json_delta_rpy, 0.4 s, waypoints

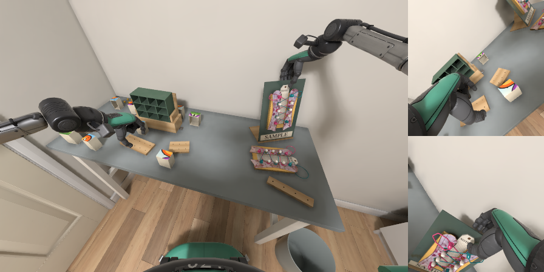R 704 -364 274, 2 -2 -100, 99 14 1, 38, tips 15 20 124, 21 73 126, 4 74 125, -12 74 122, -28 76 109. L 465 252 169, 9 -4 -100, -90 43 -10, 33, tips 15 -13 124, 15 -80 125, 6 -43 75, -10 -40 67, -21 -39 60. Base. Head 0 41. Camera 118 1 537, 69 0 -72, 0 -100 0

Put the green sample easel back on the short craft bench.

{"right": {"position": {"x": -2.9, "y": -1.8, "z": 0.0}, "rotation": {"roll": 0.0, "pitch": 1.0, "yaw": -2.0}, "grip": 0.31, "thumb": {"thumb_x": 0.0, "thumb_y": 4.0, "thumb_z": 0.0}, "index": {"index_x": 0.0, "index_y": -6.0, "index_z": 0.0}, "middle": {"middle_x": 0.0, "middle_y": -5.0, "middle_z": 0.0}, "ring": {"ring_x": -0.6, "ring_y": -3.3, "ring_z": 0.3}, "little": {"little_x": 0.0, "little_y": -4.0, "little_z": 0.0}}, "left": {"position": {"x": 2.7, "y": -0.5, "z": -1.1}, "rotation": {"roll": 0.1, "pitch": 0.2, "yaw": 0.0}, "thumb": {"thumb_x": 0.1, "thumb_y": -0.1, "thumb_z": 0.0}, "index": {"index_x": -0.7, "index_y": -0.1, "index_z": -0.2}, "middle": {"middle_x": 0.0, "middle_y": 0.7, "middle_z": -0.4}, "ring": {"ring_x": -0.8, "ring_y": -0.1, "ring_z": -0.4}, "little": {"little_x": -0.5, "little_y": 0.3, "little_z": -0.1}}}
